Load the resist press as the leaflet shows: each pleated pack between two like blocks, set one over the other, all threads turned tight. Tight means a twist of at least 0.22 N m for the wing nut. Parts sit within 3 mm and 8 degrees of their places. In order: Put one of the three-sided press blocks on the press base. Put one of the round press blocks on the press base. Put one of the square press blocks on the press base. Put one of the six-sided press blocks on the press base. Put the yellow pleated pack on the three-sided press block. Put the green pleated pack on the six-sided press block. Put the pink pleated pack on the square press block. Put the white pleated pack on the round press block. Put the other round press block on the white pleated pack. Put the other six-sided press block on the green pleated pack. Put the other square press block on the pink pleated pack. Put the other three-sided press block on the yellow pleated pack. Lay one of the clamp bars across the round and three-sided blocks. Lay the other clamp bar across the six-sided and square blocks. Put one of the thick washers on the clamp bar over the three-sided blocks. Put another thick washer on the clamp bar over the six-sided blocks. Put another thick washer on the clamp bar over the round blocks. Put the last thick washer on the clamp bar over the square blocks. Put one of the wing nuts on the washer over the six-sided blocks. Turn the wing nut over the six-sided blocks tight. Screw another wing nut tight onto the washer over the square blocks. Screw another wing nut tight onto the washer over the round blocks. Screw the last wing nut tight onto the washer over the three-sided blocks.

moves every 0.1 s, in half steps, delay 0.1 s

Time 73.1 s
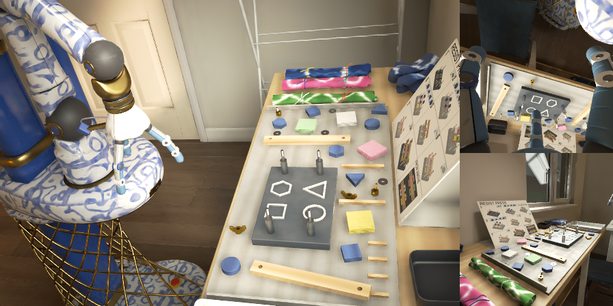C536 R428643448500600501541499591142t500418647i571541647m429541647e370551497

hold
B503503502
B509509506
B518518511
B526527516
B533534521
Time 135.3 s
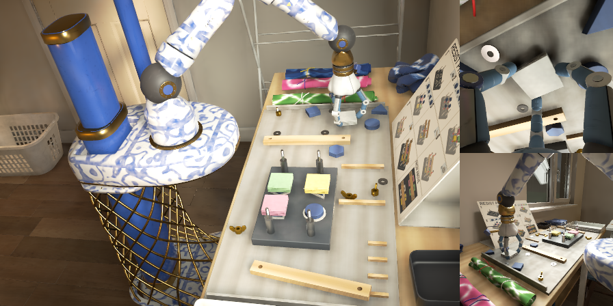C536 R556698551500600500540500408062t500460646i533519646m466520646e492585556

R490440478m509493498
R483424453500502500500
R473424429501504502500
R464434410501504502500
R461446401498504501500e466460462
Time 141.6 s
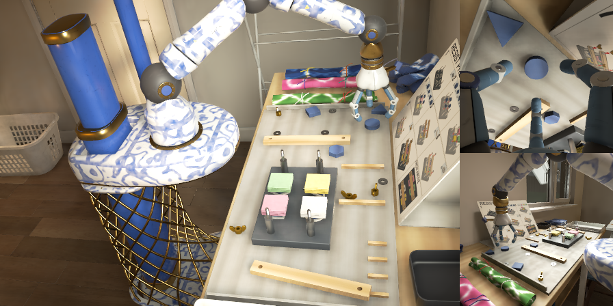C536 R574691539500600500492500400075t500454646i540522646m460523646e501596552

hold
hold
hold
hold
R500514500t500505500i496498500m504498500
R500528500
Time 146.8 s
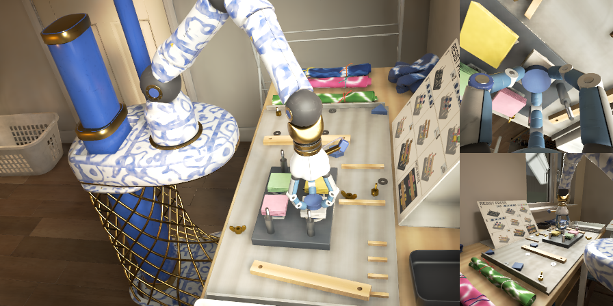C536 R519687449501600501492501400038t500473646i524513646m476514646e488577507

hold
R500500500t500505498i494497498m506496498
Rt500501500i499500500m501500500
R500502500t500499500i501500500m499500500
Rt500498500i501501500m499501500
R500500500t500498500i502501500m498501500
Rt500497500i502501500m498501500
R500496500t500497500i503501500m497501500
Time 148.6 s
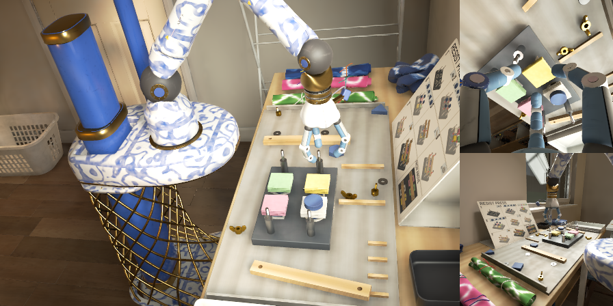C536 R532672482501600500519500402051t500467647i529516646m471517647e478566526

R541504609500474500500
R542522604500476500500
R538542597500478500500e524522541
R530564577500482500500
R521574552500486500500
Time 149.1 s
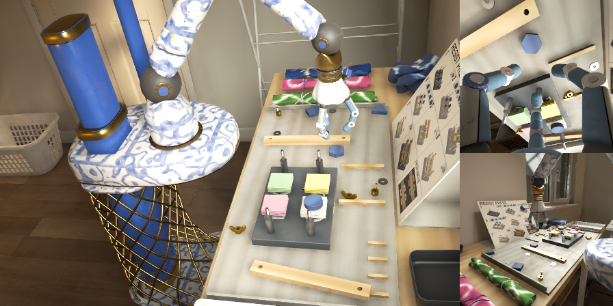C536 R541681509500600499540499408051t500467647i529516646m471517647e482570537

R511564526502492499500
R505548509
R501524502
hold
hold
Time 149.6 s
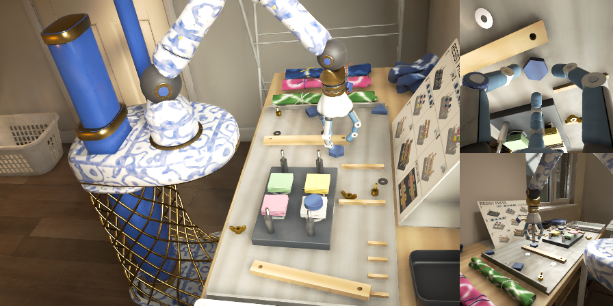C536 R543691512500600500543500410051t500467647i529516646m471517647e488574538

R498500499
hold
hold
R499512498500498500500
R499526498500496500500
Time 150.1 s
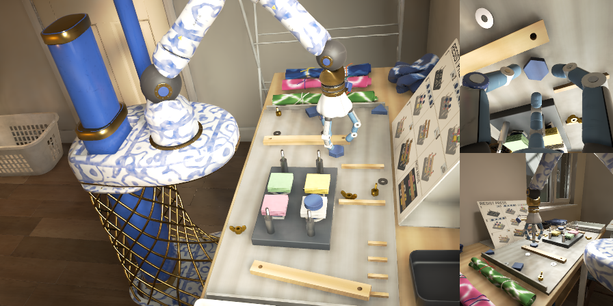C536 R543692512500600500543500410051t500467647i529516646m471517647e488575537

R499530498500496500500
R498528501
R500524500
R500518500
R500508500
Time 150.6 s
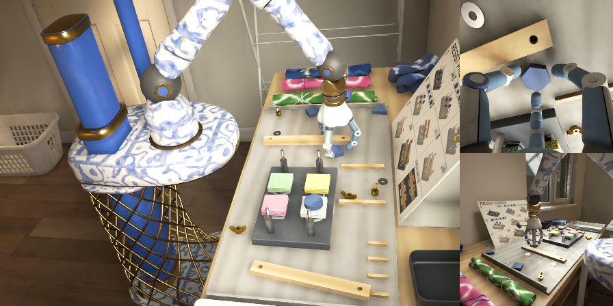C536 R543699512500600500545500411051t500467647i529516646m471517647e492578537

R500502500
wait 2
Rt500503500i498499500m503498500
Rt500505500i496498500m505497500
Rt500505500
Rt500505500i496498500m505497500
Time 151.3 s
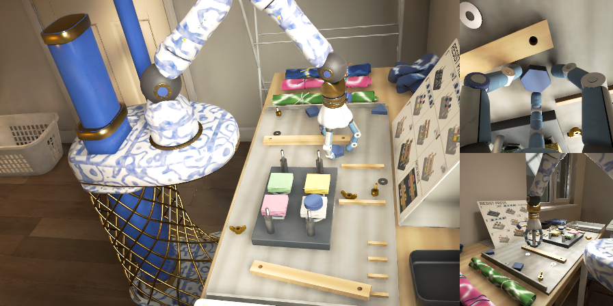C536 R543700512500600500545500411044t500470647i527515646m474515647e492578537

Rt500505500i496498500m505497500
Rt500505500i496498500m505497500
Rt500502499i498499499m503498498
Rt500506497i493496497m508495496
Rt500510496i488493495m513492494
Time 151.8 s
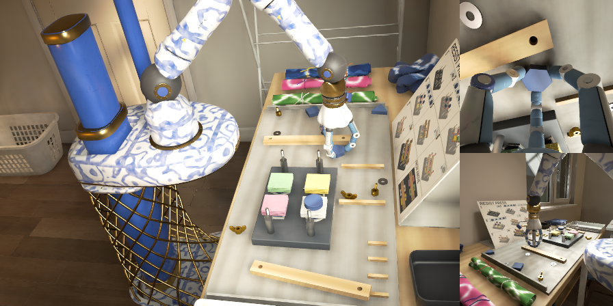C536 R543700512500600500545500411037t500474647i524514646m477513647e492578537

Rt500511495i486492494m514492493
Rt500511496m514492494
R500494500
R498486501
R495470497
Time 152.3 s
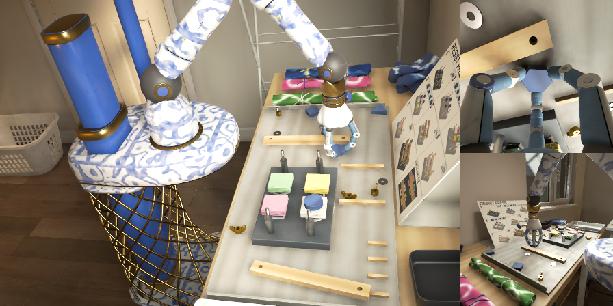C536 R543698512500600500545500411036t500475646i523513646m478513646e491578537

R490452493
R472434475500502500500
R453426457
R434430442500502500500
R423440434501504502500
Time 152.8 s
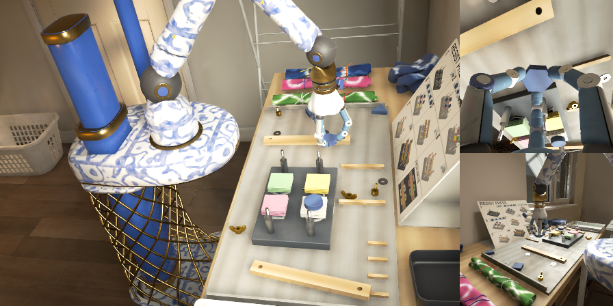C536 R533682504501600500544500410036t500475646i523513646m478513646e478566533

R415450428
R412462423499502502500
R411478421499504502500
R412496423
R423524433
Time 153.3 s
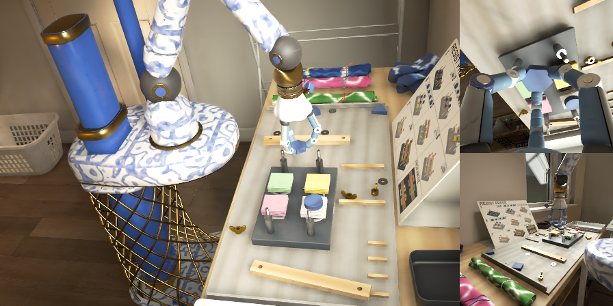C536 R510674484501600500541500409036t500475646i523513646m478513646e463558524

R437546445499502502500
R464550467
R484542486500502500500i486493494m512491494e533516491
R495524497e522510498
R500508500e508504500
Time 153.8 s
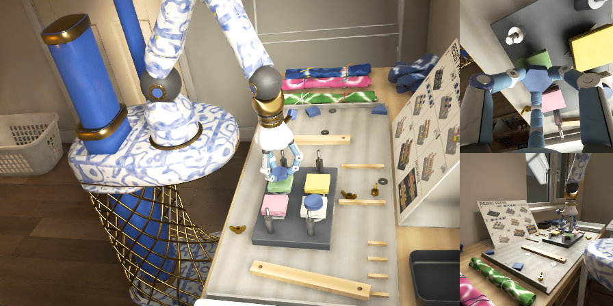C536 R501684476500600500540500408036t500474646i523513646m478512646e469561519

hold
hold
R498504501500504500500
R498510501500508500500
R498512501
R500510500
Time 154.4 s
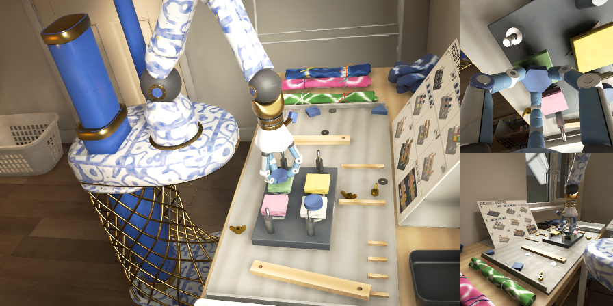C536 R501686476500600500537500407036t500474646i523513646m478512646e470562519

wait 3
R500500500t500508497i490494496m510494496
R500502500t500503499i497498499m503498499
Rt500499500i501500500m499500500
Rt500499500i501501500m499500500
Rt500498500i501501500m499501500
Rt500498500i502501500m498501500
R500498500t500496500i503502500m497502500
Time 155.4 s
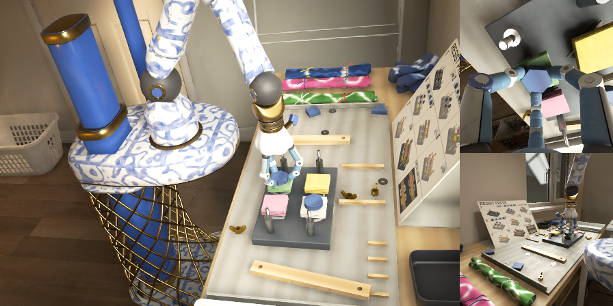C536 R501687476500600500537500407041t500472646i525515646m476514647e471562519

R500490500m497502500
R499472502t500497500m497502500
R503454512
R514444544500496500500
R527446580500490500500
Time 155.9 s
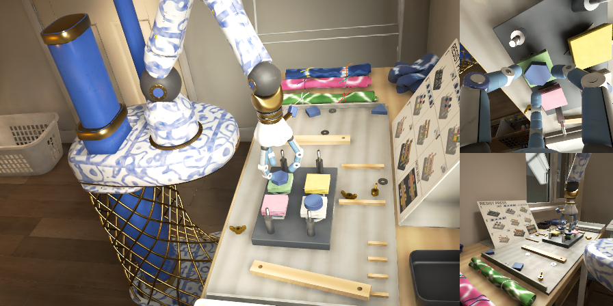C536 R502678480501600500538500407048t500468646i528516646m472516647e463558523

R534462605500488500500
R538480618500488500500i501500500
R539496622501486502500
R539504624502486501500
R541512623502486499500
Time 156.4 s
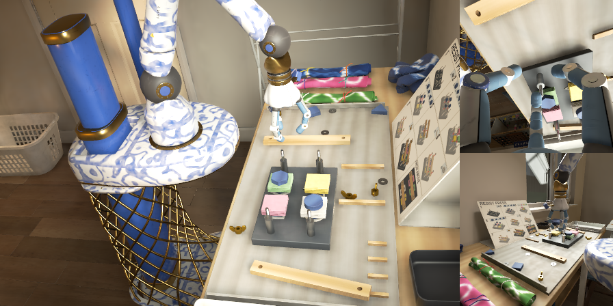C536 R512673511500600499549500413049t500468646i528516646m472516647e456555532

R541518623502486499500
R540522626502486499500
R539526624502486499500
R541532622502484499500
R540536618502486499500
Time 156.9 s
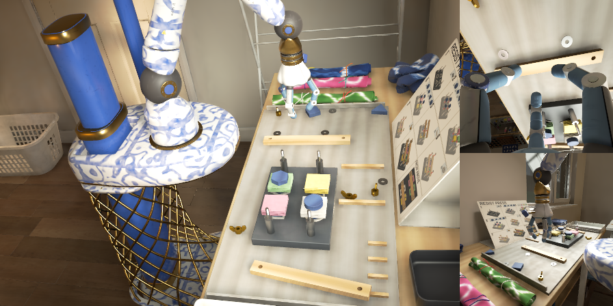C536 R522680544499600499560500420049t500468646i528516646m472516647e464560545

R536542612502488499500
R532544599503488497500
R523542568503492497500
R513536540502496499500
R507520517502498499500e511516518
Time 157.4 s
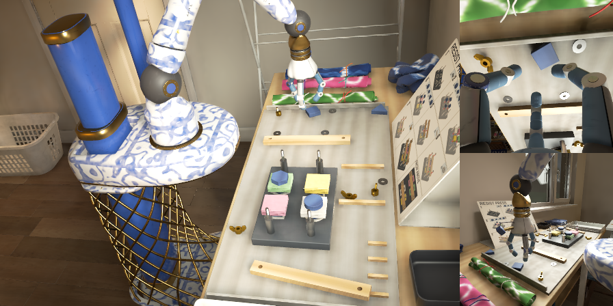C536 R528690566500600499567500425049t500468646i528516646m472516647e473569557

R504508505
hold
hold
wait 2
Rt500504501i507504501m503498501
hold
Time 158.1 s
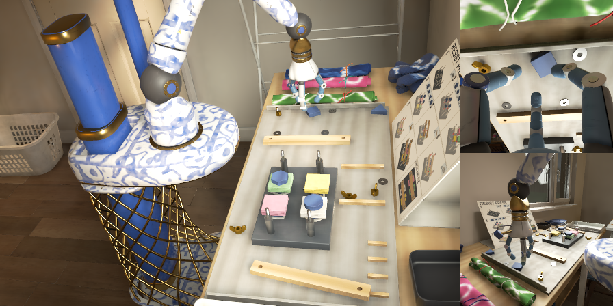C536 R529691567500600500567500426049t500468646i529516646m472516647e473570558

Rt500505501i507504501
Rt500506500i506503500m504498500
Rt500507499i506503500m505498500
Ri505503499m505498499
Ri505503499m505497499
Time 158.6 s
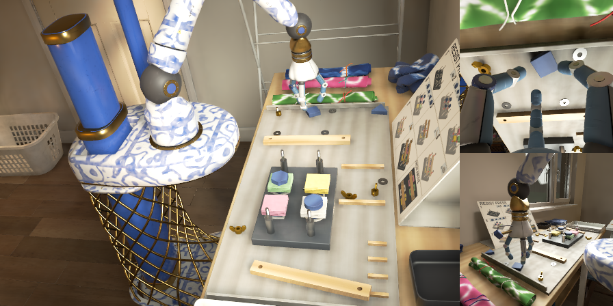C536 R529691567500600500567500426046t500477647i539522647m477513647e473570558

Ri504503500
Rt500501500i503502500
hold
hold
R498512501
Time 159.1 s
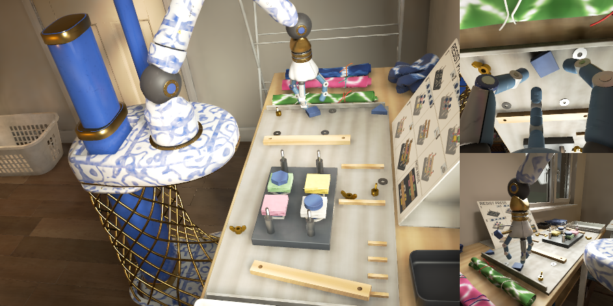C536 R529691567500600500567500426045t500479646i543525647m481511646e473570558

R498526499
R499532498
R500530500
R498524501
R500516500
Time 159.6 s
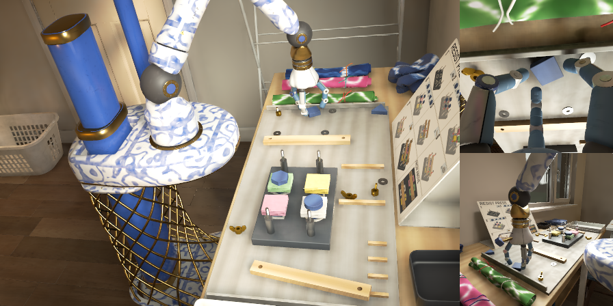C536 R529699567500600500567500426045t500479646i543525647m481511646e477573560

R500508500
hold
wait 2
Rt500504501i494496500m503498501
hold
Rt500504501i494497500
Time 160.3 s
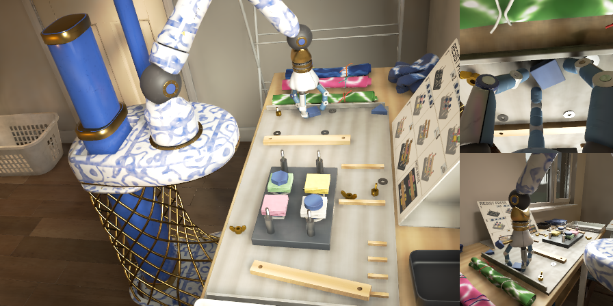C536 R529700567500600500567500426042t500481647i541524647m482510647e478574560

Rt500504501i496498500m503498501
Rt500504500i497498500m503498500
Rt500504500i495497500
Rt500505500i494496500m504498500
Rt500505500i493496499
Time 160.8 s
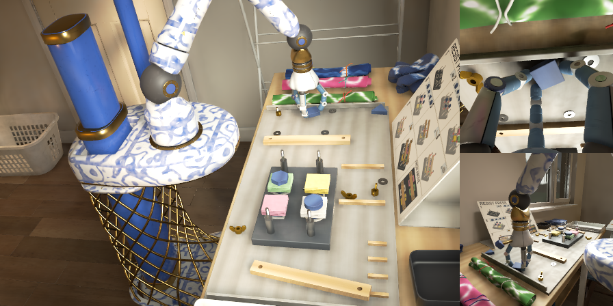C536 R529700567500600500567500426033t500485649i538522647m486508648e478574560

Rt500507499i493495499m504499500
Rt500510496m504500500
Rt500513494i494494499m505500499
hold
Rt500503498i494494499
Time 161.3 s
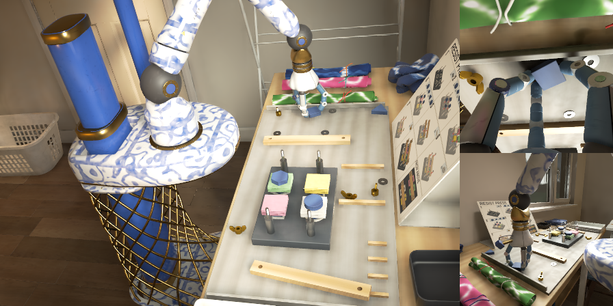C536 R529700567500600500567500426028t500491648i539523647m490507649e478574560

R500496500t500502497
R499488496t500501498
R495476483t500502497m502500499
R488462466500504500500t500503498m503500499
R478454438500508500500t500504499i492495499
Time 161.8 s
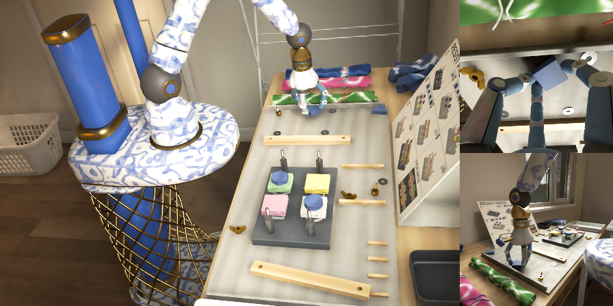C536 R528696565500600500567500425028t500490646i540523647m492506648e475570557

R469450413500510500500
R465450398501512502500
R461454393499514502500
R461458391498514501500
R460460389498514501500
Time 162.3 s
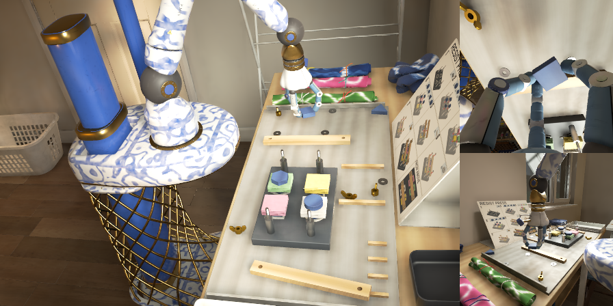C536 R519683540500600500558500419027t500491647i540523647m492506648e463559542

R461462384499514502500
R461466384499514502500
R459470385499514502500
R458474383498514501500
R458478383498514501500
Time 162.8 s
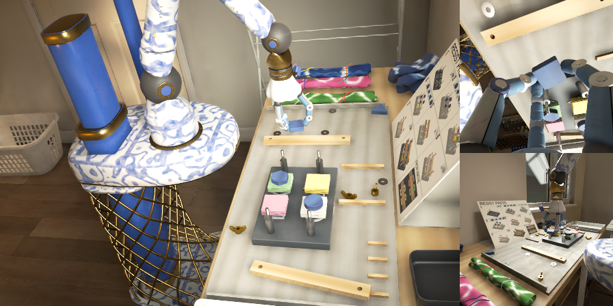C536 R509674509500600501547501412027t500492646i540523647m492506648e453554529

R460480382499514502500
R460486380499514502500
R460494380496514501500
R458504381496514501500
R459516385498514501500e555520468
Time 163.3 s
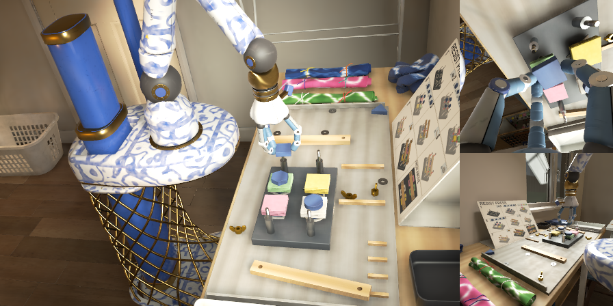C536 R498670478501600501535500406027t500492646i540523647m492506648e456556521

R467538397498512501500
R473556418498508501500
R481558449498506501500
R492548477
R498528494
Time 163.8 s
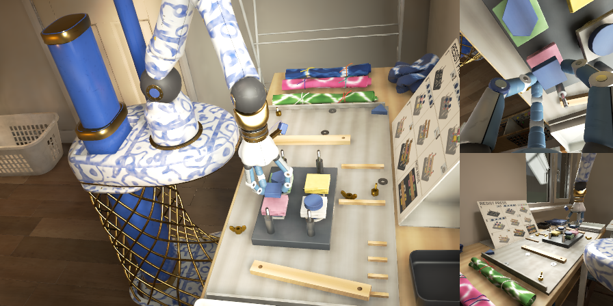C536 R491682457500600501527501404027t500492646i540523647m492506648e471563510

hold
hold
hold
hold
R499504502500502500500
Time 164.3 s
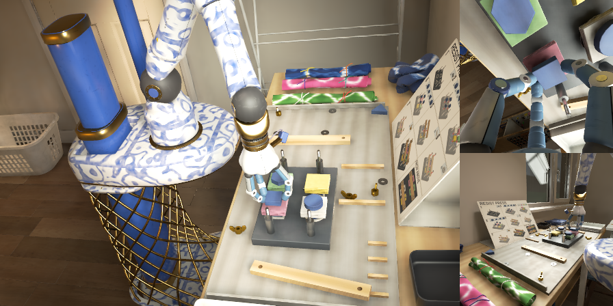C536 R491684456500600500527500404027t500492646i540523647m492506648e471564510

R499510504498504499500
R499510502498504499500
R500508500
R500506500
hold
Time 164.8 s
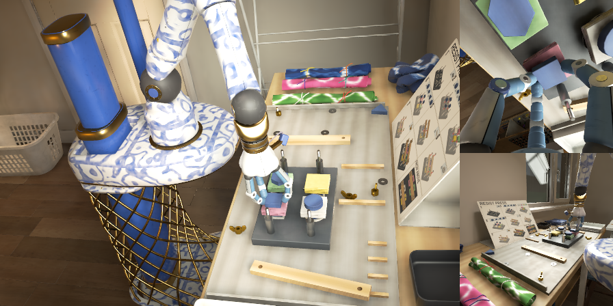C536 R491687457501600499524499403027t500492646i540523647m492506648e472564510

hold
Rt500500501i494496499
Rt500500501i498499500m501500500
Rt500499500i501500500m499500500
R500502500t500499499i501501500m499501500
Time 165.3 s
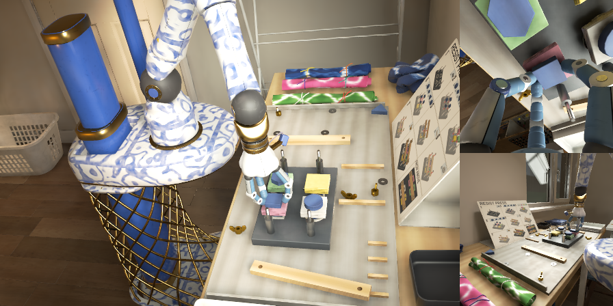C536 R491687457501600499524499403028t500492647i541524647m492506648e472564510

Rt500498499i501501500m498502500
R500500500t500497500i502501500m497502500
R500496500t500492500i505503500m494504500
R501490502t500482500i509505499m485508499
R506476507t500476500i512507499m480511499
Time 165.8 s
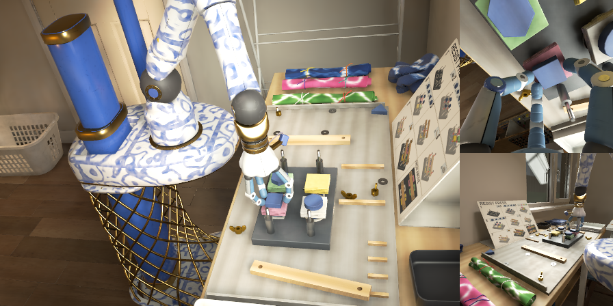C536 R491686457501600499524499403043t500482646i546527647m485510647e472564510

R515462515500498500500t500476500i514508499m479512499
R534456538500492500500t500479500i515509500m480511500
R557456561500488500500t500483500i514508500m484509500
R572466579501486502500i508505500
R579480588502486501500i502501500
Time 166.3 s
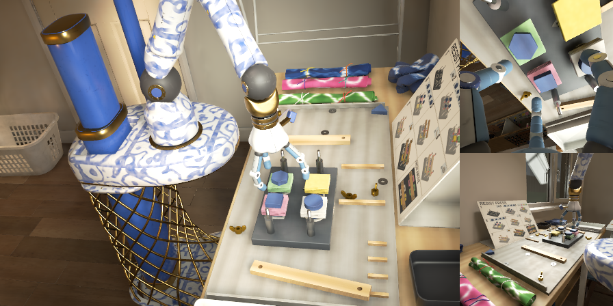C536 R502676470500600499532499405101t500450647i567539647m458525647e466559520

R584490591502484499500i498499500
R584494591502484499500i496498500
R584498591500484500500i496498500
R581502589500484500500i496498500
R582506591501484498500i496498500
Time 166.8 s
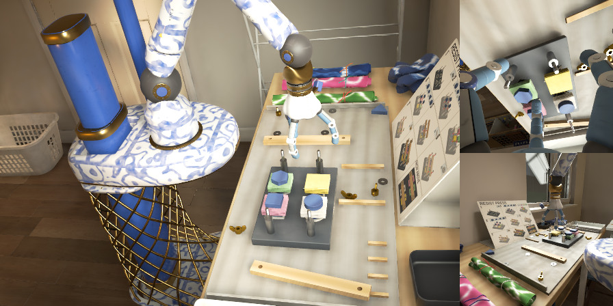C536 R524674494499600499546499411100t500449647i562536647m456526647e471562530

R584508591501484498500i496498500
R583512589502484499500i496498500e541530540
R582514591502484499500i496498500
R582516591501484498500i496498500
R581516587501486498500i496497500
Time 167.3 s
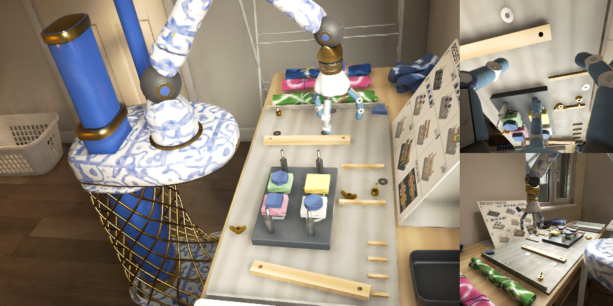C536 R547678519500600499558500419095t500449647i556533647m456526647e482570541

R581518587502486499500i496497500
R581522589500484500500i496497500
R581526587499484498500i496498500
R580528585501484498500i496498500
R574530579501486498500i496498500
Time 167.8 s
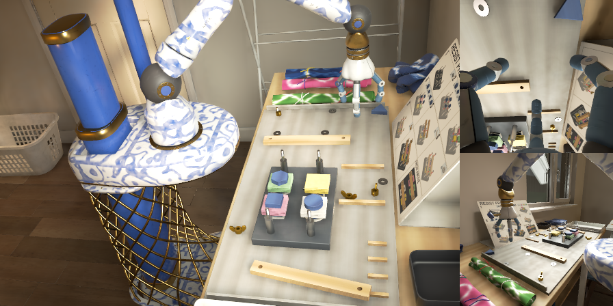C536 R568684544499600499569500428091t500449647i551529647m456526647e495586550

R566534571501488498500i496498500
R547532549501492498500i496497500
R529526527501494498500i496498500
R513516509
R504506501
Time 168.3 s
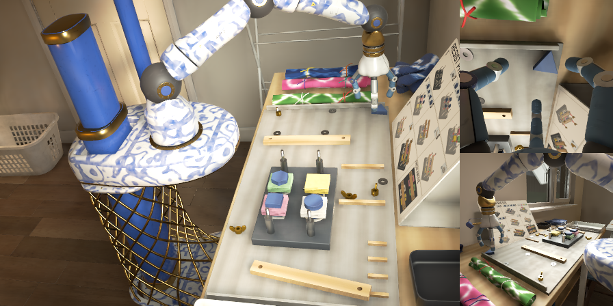C536 R579691556500600499575500433087t500449647i545526647m456526647e503600553

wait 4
R499498498
hold
hold
hold
Rt500509500i494496500m506496500
Rt500503502m503498502
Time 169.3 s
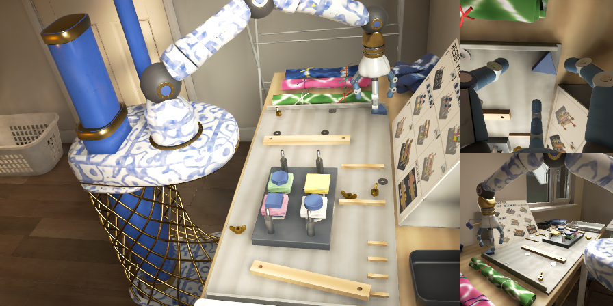C536 R579691555500600500575500433084t500450647i544525647m457525647e503600552

Rt500503502
Rt500503502m503498502
Rt500506501m505497501
Rt500507501m506497500
Rt500507501m506496500
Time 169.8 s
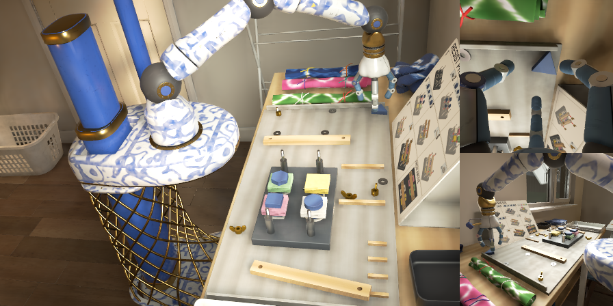C536 R579691555500600500575500433070t500458649i539522647m463521649e503600552

Rt500508500m506497500
Rt500508500m505497500
Rt500509499m505497500
Rt500508499m505497500
Rt500508499m505497500
